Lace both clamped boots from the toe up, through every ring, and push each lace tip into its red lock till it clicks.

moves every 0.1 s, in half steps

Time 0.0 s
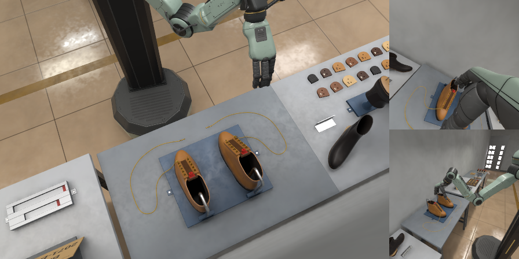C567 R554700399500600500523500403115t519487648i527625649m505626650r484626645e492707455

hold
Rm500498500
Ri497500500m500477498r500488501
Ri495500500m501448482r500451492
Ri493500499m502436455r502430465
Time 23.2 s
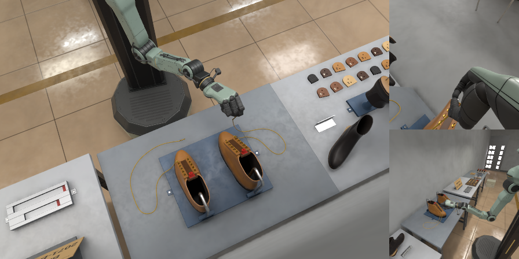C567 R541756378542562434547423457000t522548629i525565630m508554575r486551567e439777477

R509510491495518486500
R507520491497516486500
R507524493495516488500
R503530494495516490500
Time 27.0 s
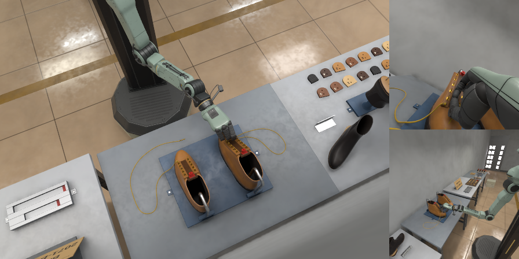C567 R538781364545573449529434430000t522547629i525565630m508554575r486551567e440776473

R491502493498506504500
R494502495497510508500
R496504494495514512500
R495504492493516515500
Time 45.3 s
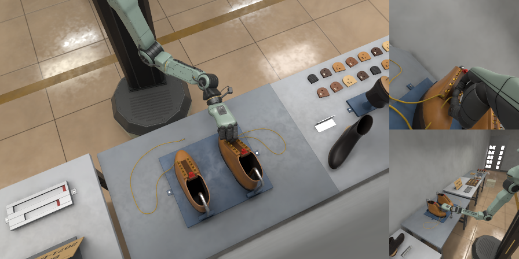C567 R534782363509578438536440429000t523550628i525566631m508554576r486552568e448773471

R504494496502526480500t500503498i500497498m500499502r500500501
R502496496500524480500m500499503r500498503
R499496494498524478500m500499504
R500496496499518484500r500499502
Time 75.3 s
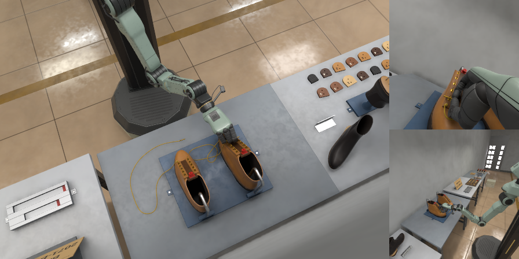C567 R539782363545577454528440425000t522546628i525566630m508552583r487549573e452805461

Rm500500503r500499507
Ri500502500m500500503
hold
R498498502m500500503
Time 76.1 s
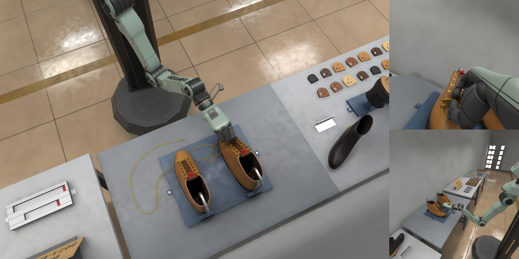C567 R537780365545577454528440425000t522542629i524571631m508552589r487548580e451806461

hold
hold
R500500500
hold
R500498500498500502500
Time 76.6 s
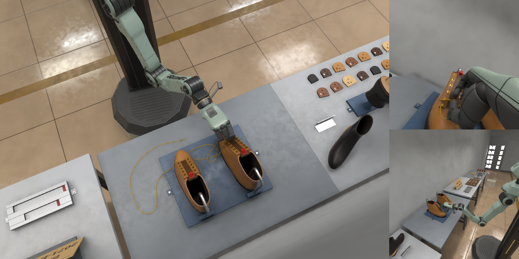C567 R536778366545577454528440425000t522542629i524571631m508553589r487548580e451806462

R506498503497502514500
R513498507496506526500
R515498507495510531500
R515498509493510531500
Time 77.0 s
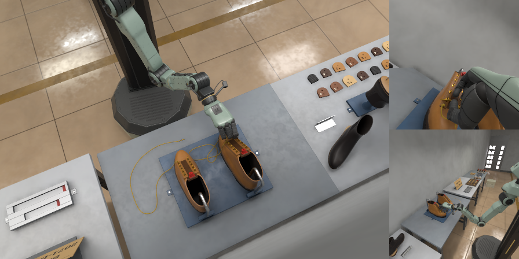C567 R538778367530582450534442426000t522542629i524571631m508553589r487548580e457803461

R515498507493510531500
R515500507495510531500
R516502505495510531500
R518504502493510531500
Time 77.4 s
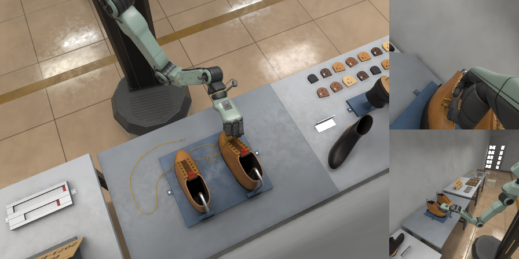C567 R540778368506583445542447426000t522542629i524571631m508553589r487548580e465799460

R518506502493508533500
R520508502495508533500
R520510500495510531500
R520510498494510527500
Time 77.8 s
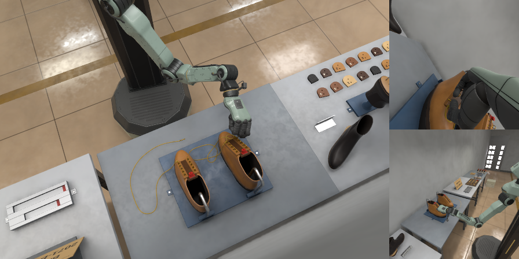C567 R543780368482579441548455425000t522542629i524571631m508553589r487548580e474794461

R512506499495504516500
R502500500499500506500
hold
hold
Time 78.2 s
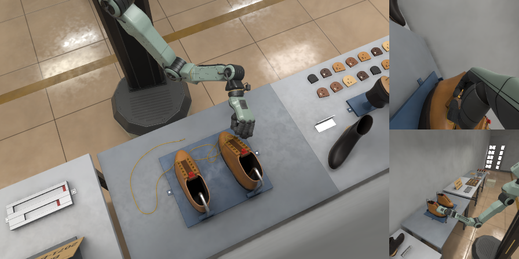C567 R544781368475576440550457425000t522542629i524571631m508553589r487548580e476792461

R500506500490504499500
R500510498480508498500
R500510498482508498500
R498510496488504499500
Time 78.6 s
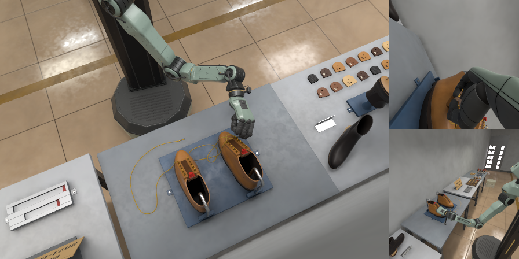C567 R544782367473571434547450427000t522543629i524571631m508553589r487548580e475794463

R496508494494502501500
R497506494
R498502496
hold
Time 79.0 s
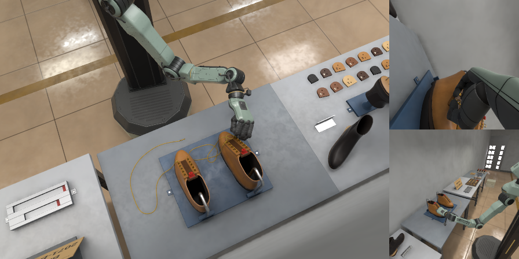C567 R544783366472568432546447428000t522543629i524571630m508553589r487548580e474795464

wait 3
Rt500503500i500497500
Rt500505500i500495500
hold
Rt500504500i501495500
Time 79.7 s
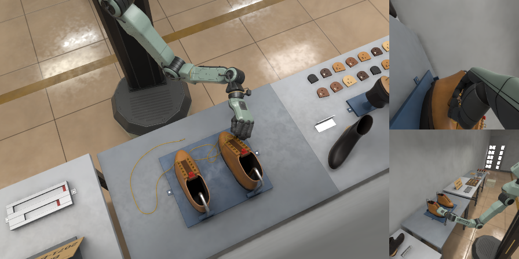C567 R544783366472568432546447428000t522547629i525567630m508553589r487548580e474795464

Rt500504500i501495500
hold
Rt500501499i500498499
Rt501504497i501495497m500500498r500500498
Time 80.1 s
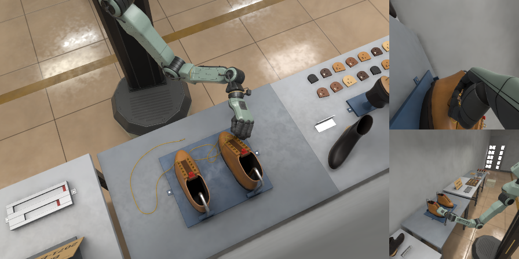C567 R544783366472568432546447428000t522548629i525565631m508553589r487548580e474795464

R504504498t501507496i501493496m500500496r500500496
R510506499t501508496i501492496
R516508503m500500496r500500496
R518508504m500500496r500500497
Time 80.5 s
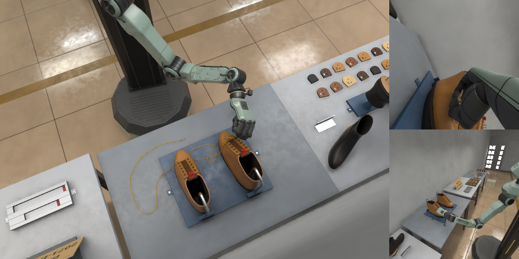C567 R546784367472568432545447428000t522548629i525565631m508553584r487548575e475794464

R519504506m500500496r500500497
R517494513m500500496r500501497
R516484521
R510474523m500500496r500501497
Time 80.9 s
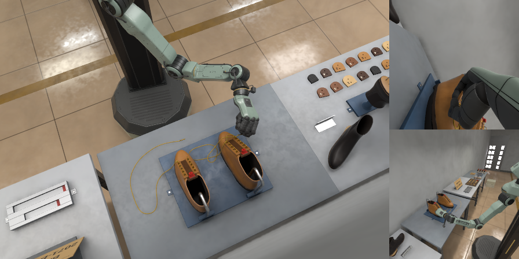C567 R549782370472568432546447428000t522547629i525565631m508553579r487549572e478793464

R508468523
R506468524m500501497r500501497
R504476518
R501488508
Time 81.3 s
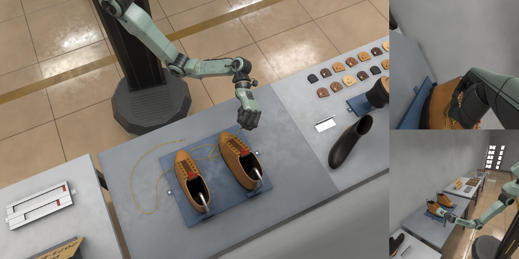C567 R550776374472568432546447428000t522548629i525565631m508554576r487550568e480792466

Rr500501499
hold
hold
R504474502498500498500
R508444501498500496500
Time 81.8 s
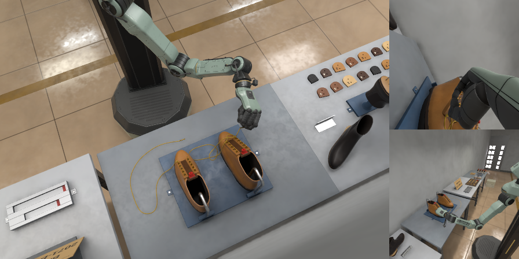C567 R551774374472568432545446429000t522547629i525565631m508554576r487551568e481791466

R512422503500500496500
R512412503499500494500
R514402503497498494500
R514400503497498494500
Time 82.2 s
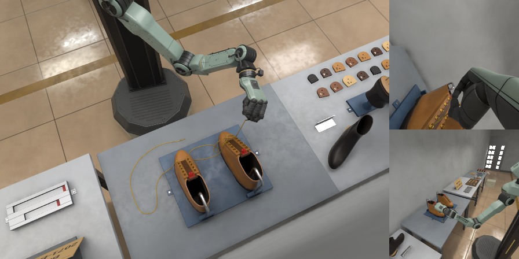C567 R554755375476568431544444430000t522547629i525565631m508554576r487551568e489783463

R516398503497500494500
R516398503499500494500
R516398503499498492500
R514398503497498492500
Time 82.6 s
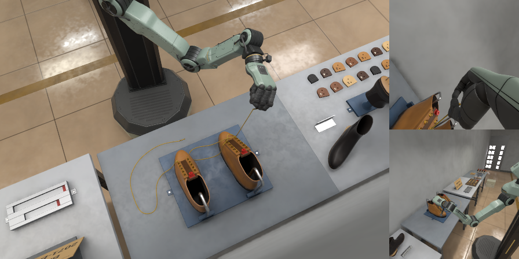C567 R558732375480569430541441430000t522547629i525565631m508554576r487551568e498770460

R514398503497500494500
R514396503497500494500
R514398503497498494500
R514398503497498492500
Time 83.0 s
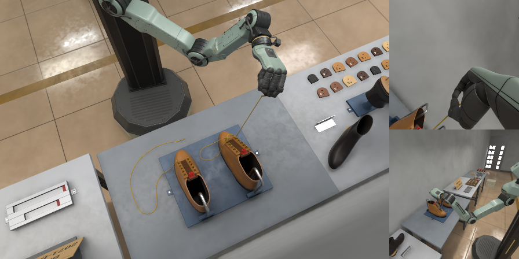C567 R561709376483568429539438431000t522547629i525565631m508554576r487551568e507755457

R516398503497498492500
R516398503497498494500
R514398503497498494500
R514398503497500492500
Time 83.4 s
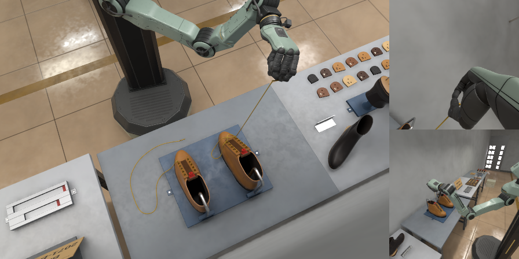C567 R564689376486568428537436433000t522547629i525565631m508554576r487551568e513736456

R514398503497500492500
R514398503497498492500
R514398503497498492500
R514398503497498494500
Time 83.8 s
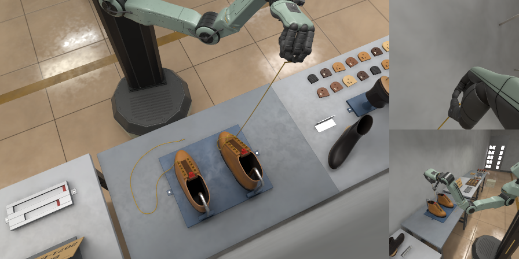C567 R568663377490568427533433433000t522547629i525565631m508554576r487551568e516715456

R516398503497498494500
R516400503497498492500
R512410503497496492500
R510422503497496494500
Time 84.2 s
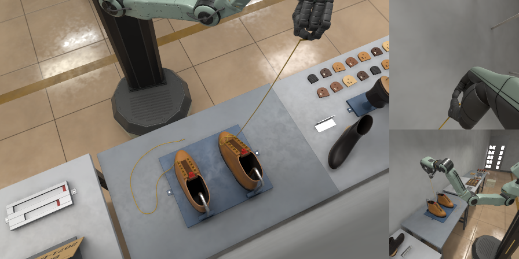C567 R572641378494567426530431434000t522547629i525565631m508554576r487551568e514692457

R510438501498498496500
R508452501498498496500
R504474502
hold
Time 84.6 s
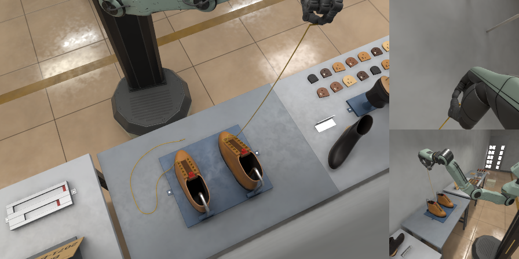C567 R573631378496567426529430435000t522547629i525565631m508554576r487551568e510678459

hold
hold
hold
hold
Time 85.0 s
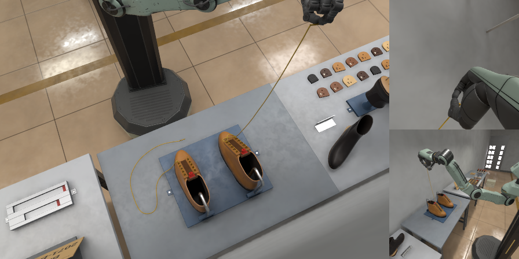C567 R574631378496567425529429436000t522547629i525565631m508554576r487551568e510679459

hold
hold
hold
R500500500
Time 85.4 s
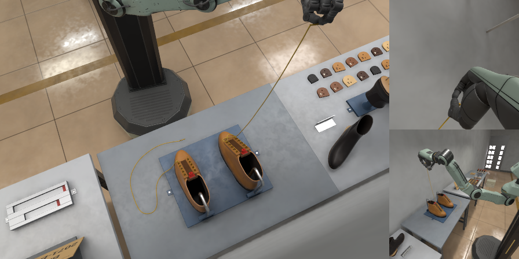C567 R574631378496566425529429436000t522547629i525565631m508554576r487551568e510679459

hold
hold
hold
hold
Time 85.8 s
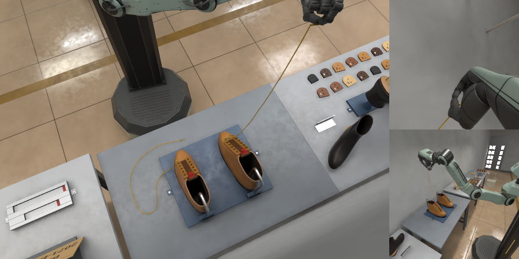C567 R574631378496566425529429436000t522547629i525565631m508554576r487551568e510679459

R498520498
R494542499500500498500
R492564495498498498500
R490578495498498498500
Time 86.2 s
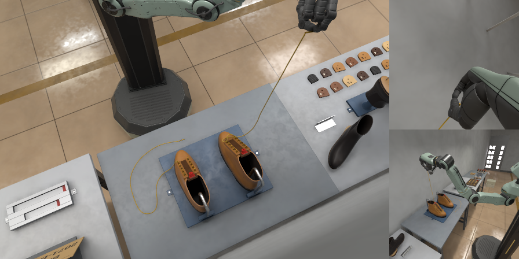C567 R573639378498566425529428437000t522547629i525565631m508554576r487551568e514692457

R487590493500498496500
R485598493500498496500
R483604493500498496500
R485606493500498496500
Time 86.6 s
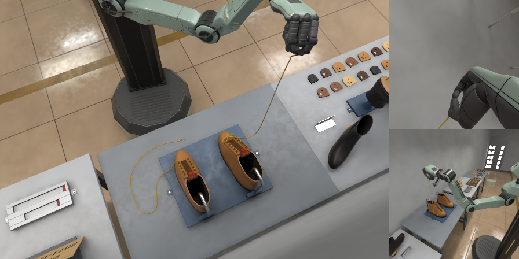C567 R570661376502565424528427438000t522547629i525565631m508554576r487551568e515718454

R485608493500498498500
R485606493500498498500
R485606493500496496500
R485606493498496496500
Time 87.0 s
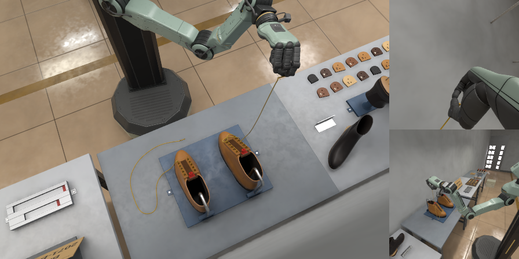C567 R567681375506564424528426439000t522547629i525565631m508554576r487551568e510743454

R483604493498498498500
R485604493500498498500
R485606493500498496500
R485606493500498496500
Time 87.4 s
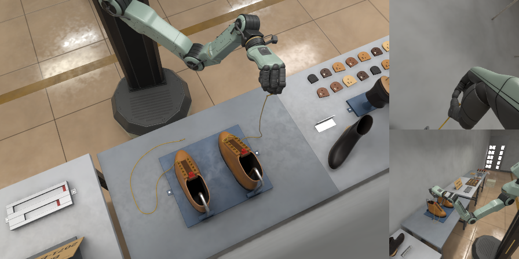C567 R564708373510563423527424442000t522547629i525565631m508554576r487551568e500765456

R485604493500496496500
R483604493500496496500
R484604495498496496500
R486604495
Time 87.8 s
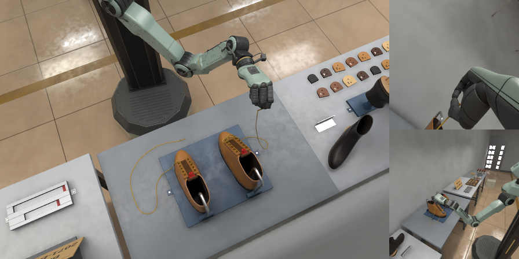C567 R561728372514562423527422443000t522547629i525565631m508554576r487551568e488782459

R487606493500498496500
R485606493500496496500
R483602493498496496500
R481594492498496496500
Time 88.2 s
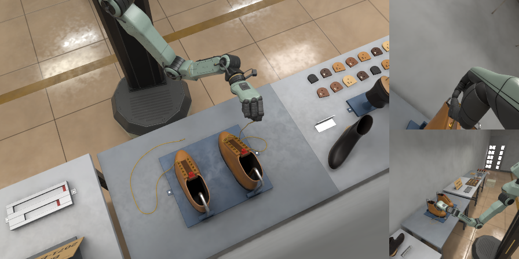C567 R557755371518560422526421445000t522547629i525565631m508554576r487551568e474795464

R471578488494496495500
R458558483489496491500
R450534480487496491500
R446518479487496491500
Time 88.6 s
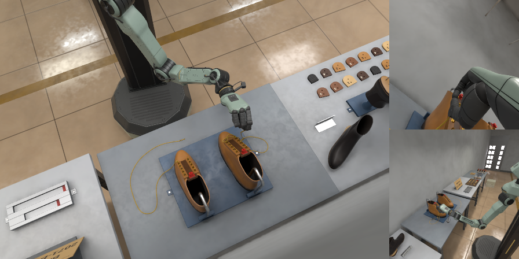C567 R551767368523554419523416450000t522547629i525565631m508554576r487551568e461804468

R452516482489496493500
R461518487
R469518493
R474516496
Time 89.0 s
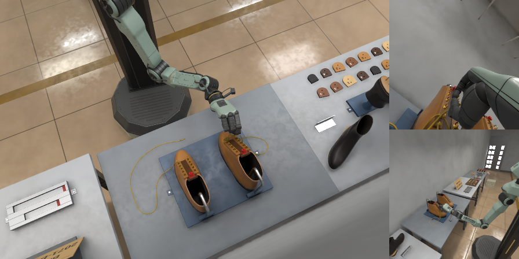C567 R540771364527548417521413456000t522547629i525565631m508554576r487551568e452808470

R484510497
hold
hold
hold
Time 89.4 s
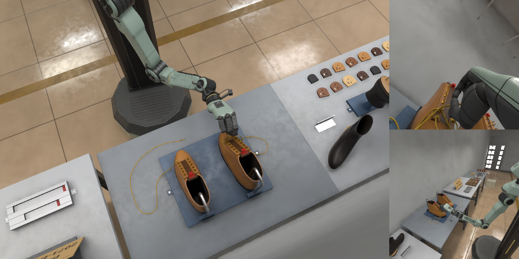C567 R538772364527549417521413456000t522547629i525565631m508554576r487551568e451808470

R500502496512498499500
R501502494524494498500
R501500494528492498500
R501502494528492498500
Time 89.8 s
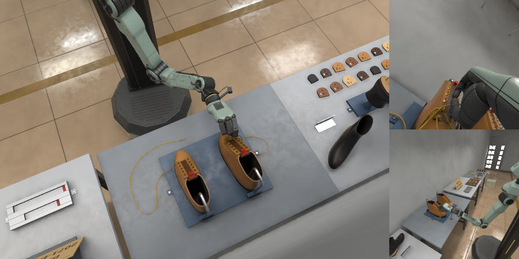C567 R539773363531559426522420445000t522547629i525565631m508554576r487551568e452807467

R503504492526492500500
R505506490522494500500
R503508492514496499500
R503508494
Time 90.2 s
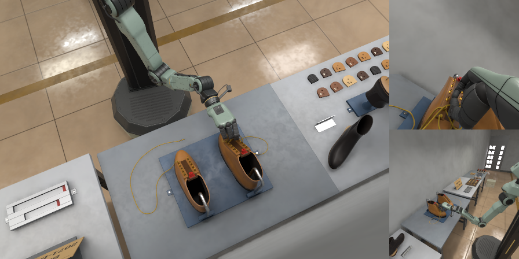C567 R540775362534570438524429434000t522547629i525565631m508554576r487551568e455805463

R502506496
hold
hold
R500498498503500494500
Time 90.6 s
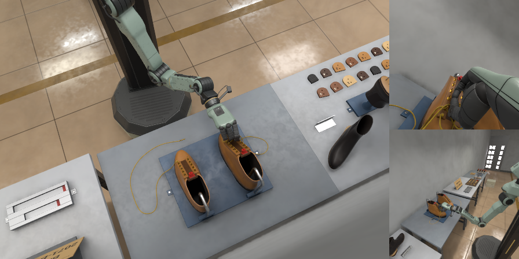C567 R540776361535570438524429433000t522547629i525565631m508554576r487551568e455805463

R500496498505500488500
R496498496503498490500
R494502497
R492502495498504502500
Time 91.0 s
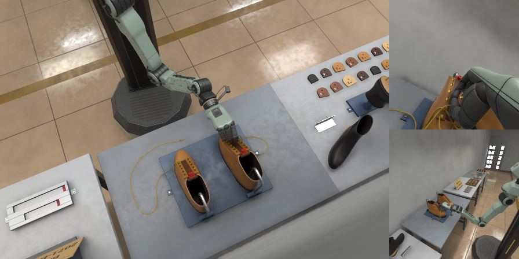C567 R539776360540569440520430432000t522547629i525565631m508554576r487551568e454805463

R491502493499506506500
R493502493497510510500
R496502494497514512500
R496502496495516514500
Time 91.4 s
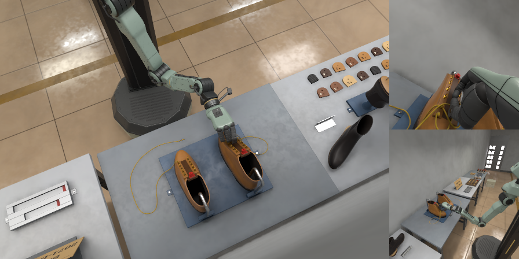C567 R538776359530571436520430432000t522547629i525565631m508554576r487551568e456804462

R494504495495516516500
R496502494495514514500
R496502494497514512500
R496502498499508508500
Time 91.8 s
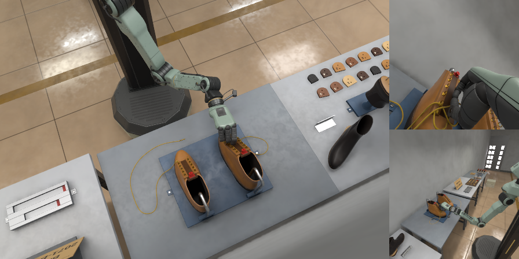C567 R536777357515571431520429432000t522547629i525565631m508554576r487551568e459803462

hold
hold
R498500498
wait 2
Rt501505497i501496497m500500503r500499502
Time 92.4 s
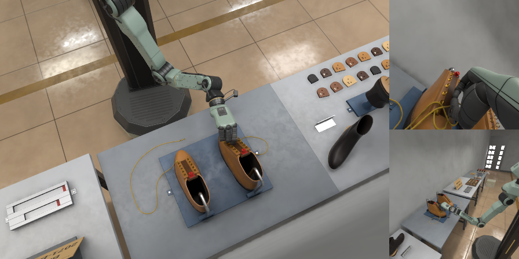C567 R536777357513571431520430432000t522547629i525565631m508554576r487551568e460802462

Rt501499498i500502498m500499507r500497507
Rt500495499i499505499m500497510r500498508
Rt500495500i499506500r500499507
Ri499506502m500498505r500500506
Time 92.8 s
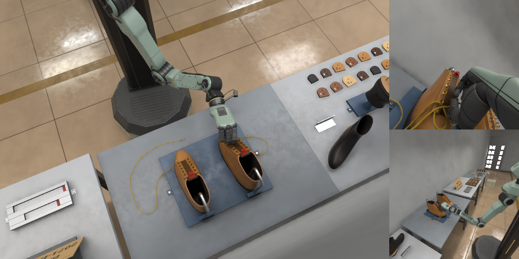C567 R536777357513571431520430432000t522543628i524569630m508551586r487549576e460802462

R498498500i499505501m499500503
R497492506i499504501
R493486513m500501501
R485484511503492494500i500500501m500502501
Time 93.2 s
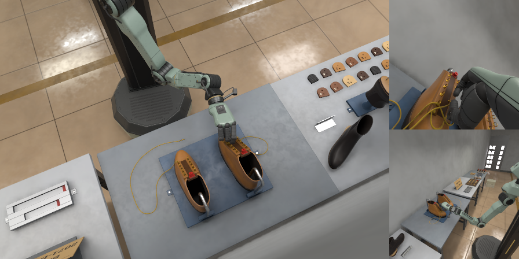C567 R535775359514571431520430432001t522542629i524573631m508551588r487549580e460803463

R478486506507482487500i500498500
R474494496508476481500m500501501
R473500488508474481500i500498499
R481508484507478483500
